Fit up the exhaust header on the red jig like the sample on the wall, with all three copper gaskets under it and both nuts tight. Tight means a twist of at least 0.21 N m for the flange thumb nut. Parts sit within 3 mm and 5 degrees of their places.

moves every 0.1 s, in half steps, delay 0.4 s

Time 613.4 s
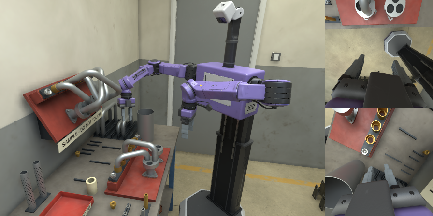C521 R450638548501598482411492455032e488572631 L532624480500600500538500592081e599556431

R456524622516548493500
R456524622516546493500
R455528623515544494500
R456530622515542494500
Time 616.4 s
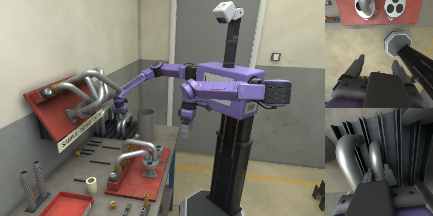C521 R431670602507600499402507519032e494578640 L532624480500600500538500592081e599556431

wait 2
R500474500
R500446500
R501422498
R503410499
R503408499
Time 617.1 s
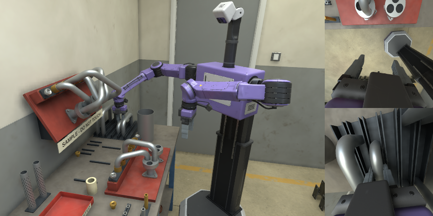C521 R431669602507600499402507519027e494578639 L532624480500600500538500592081e599556431

R501406498
R501396494
R506386485501502498500
R515378465501510498500
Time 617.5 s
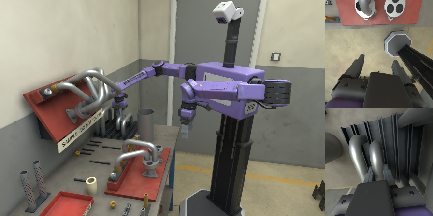C521 R431658602507600498402507519027e496577642 L532624480500600500538500592081e599556431

R525380443504520497500
R534390418505532496500
R540404399505540496500
R546422384505544496500
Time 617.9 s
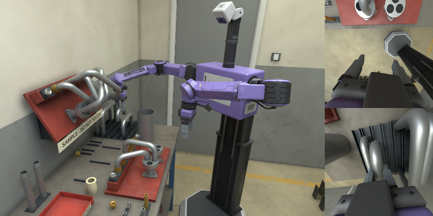C521 R431645602507600498402507519027e499575645 L532624480500600500538500592081e599556431

R548436376506546497500
R553446371506546497500e459476446
R555454368506548497500e459474438
R557460367504548497500e461476438
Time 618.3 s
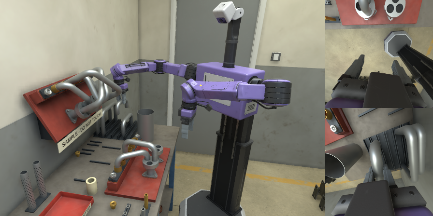C521 R436626589508600499407508536027e497573644 L532624480500600500538500592081e599556431

R558468365503548499500
R560482366502548501500
R562502367501546503500
R562524372500546504500
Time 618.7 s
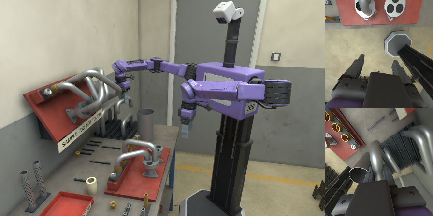C521 R444618569509600501419507558027e491569636 L532624480500600500538500592081e599556431

R561542376497548505500e473494428
R560556378497548505500e475500425
R559566382494548506500e477504421
R558570383494548506500e479510418
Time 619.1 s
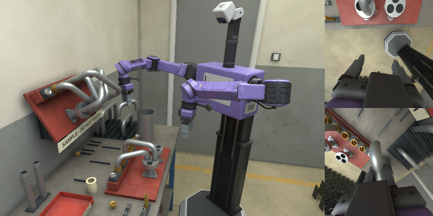C521 R452615550509600500434506575027e485565625 L532624480500600500538500592081e599556431

R557574385494548506500
R558578386495544504500
R554578390495540504500
R547574407494530503500e495520410
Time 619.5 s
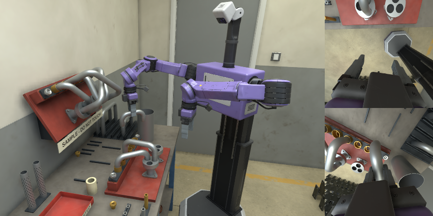C521 R461622531506600498456504590027e481563613 L532624480500600500538500592081e599556431

R536564426495520502500e498522428
R523544454e499524456
Re500514479
hold
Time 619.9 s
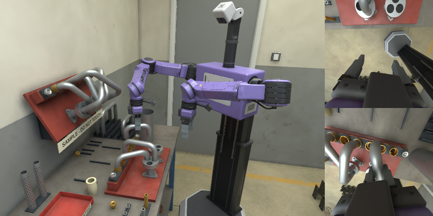C521 R470634513502600495479505598027e479565598 L532624480500600500538500592081e599556431

hold
hold
hold
hold
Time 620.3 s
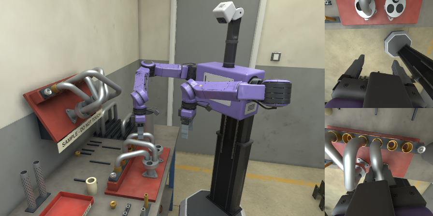C521 R474643504501600493487507599027e478568589 L532624480500600500538500592081e599556431

R499500502
R499506502
R498510504
R498512504502500501500
R499514502
R501514503
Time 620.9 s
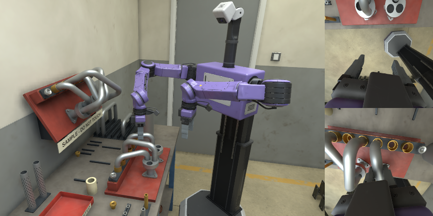C521 R474643503501600493487507599027e478568589 L532624480500600500538500592081e599556431

R502514501
R502514501
R502514501
R500516500
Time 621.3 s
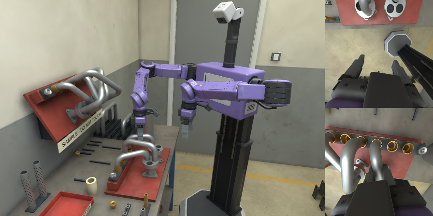C521 R474645504501600493487507599027e478569589 L532624480500600500538500592081e599556431

R500516500
R500514500
R500514500
R502514501
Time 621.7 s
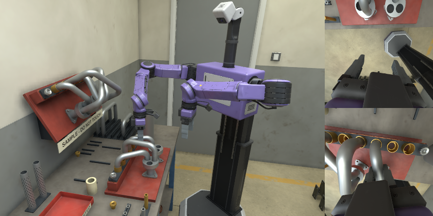C521 R474648504501600493487507599027e478570588 L532624480500600500538500592081e599556431

R502512501
hold
hold
hold
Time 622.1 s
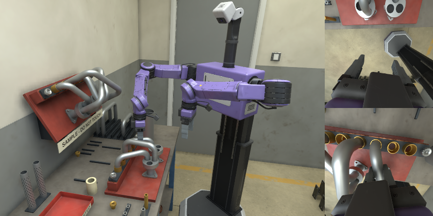C521 R474650504501600494487506599027e478571588 L532624480500600500538500592081e599556431

R500498500
hold
hold
hold
R500500500500500500514
R500500500500500500509
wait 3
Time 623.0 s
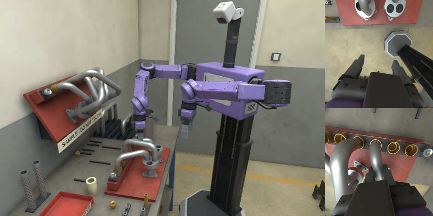C521 R474651504500600494487506599027e478571587 L532624480500600500538500592081e599556431

hold
R501474503
R500452504
R498442508
R495448518500498500500
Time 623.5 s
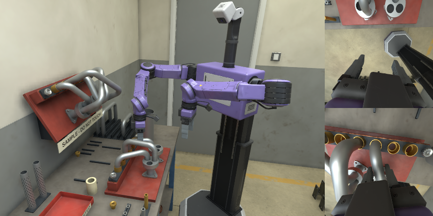C521 R474651504500600494487506599036e478571587 L532624480500600500538500592081e599556431

R483452543500492500500e500484550
R469454572502482501508e500494578
R455450598502470501500
R447452617504458500500
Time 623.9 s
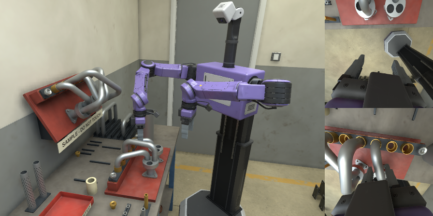C521 R474646504500600493487507599036e478568589 L532624480500600500538500592081e599556431

R444452627506452501500
R445454629506448501500
R444456631506446501500e529506605
R444458631507446499500e532516600
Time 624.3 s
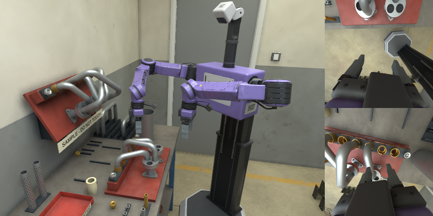C521 R469637516500600494477506597044e478566599 L532624480500600500538500592081e599556431

R444464634505446498500
R443474636504446500500
R448496636504446500500
R453518634504448502500
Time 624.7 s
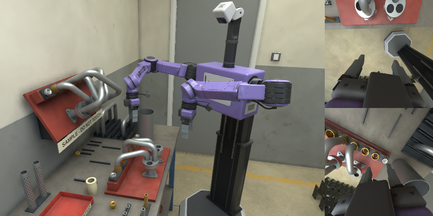C521 R461631533501600496455504589044e482565616 L532624480500600500538500592081e599556431

R461540634504448502500
R466556632503448504500
R470566629501446503500
R472570629501446503500
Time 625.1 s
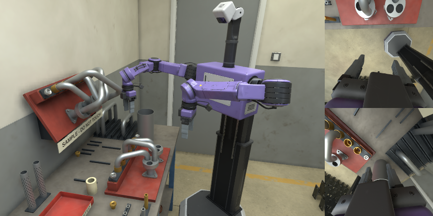C521 R453626554502600498431503572044e488568630 L532624480500600500538500592081e599556431

R475574628501448503500
R475574623501450503500
R479570609501462503500
R483564589502474501500
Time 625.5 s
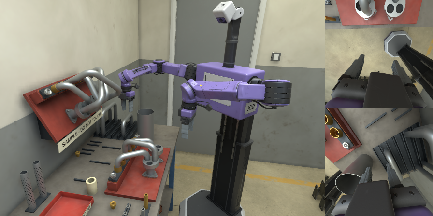C521 R447633574501600499413501550044e496573642 L532624480500600500538500592081e599556431

R489544558502486501500
hold
hold
hold
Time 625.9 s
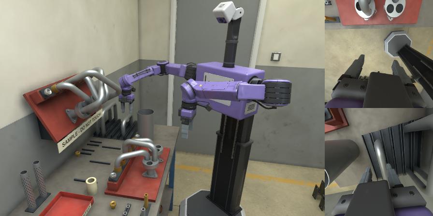C521 R443646595500600499403500523044e504576650 L532624480500600500538500592081e599556431

hold
hold
hold
R500520500
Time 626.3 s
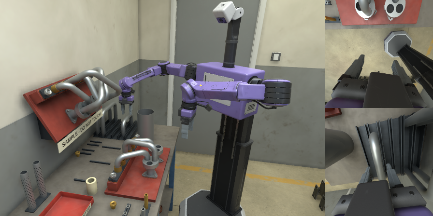C521 R442651601500600500402500519044e506577652 L532624480500600500538500592081e599556431

R501542498
R501558498
R501560498
R500546500
R500526500
hold
